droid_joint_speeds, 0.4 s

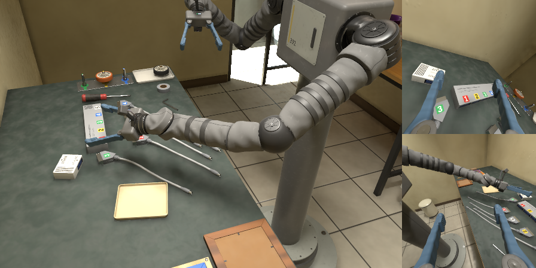R joints 0 45 25 130 -102 105 -74, 370 -235 274, 21 88 -43, 98 -21 5, 124. L joints 61 16 -79 66 1 -14 -86, 783 -67 120, 77 -60 -24, -49 -79 37, 124. Camera 780 941 776, -27 -76 -59, -95 33 1

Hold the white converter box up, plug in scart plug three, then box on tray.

[0.00, 0.00, 0.00, 0.00, 0.00, 0.00, 0.00, 0.00, 0.32, -0.06, -0.50, -0.17, 0.42, -0.32, -0.11, 0.00]
